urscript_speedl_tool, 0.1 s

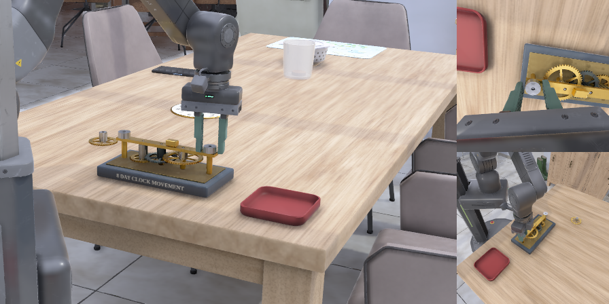R -19 456 1427, 0 100 0, -98 0 18, 33. Base. Camera 1301, 1 31 95, 100 -4 0

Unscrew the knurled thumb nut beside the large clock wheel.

speedl(in_tool([0.004, -0.007, -0.001, -0.02, 0.02, 2.13]), a=5)
rq_move(179)
set_base([0.000, 0.000, 0.00])
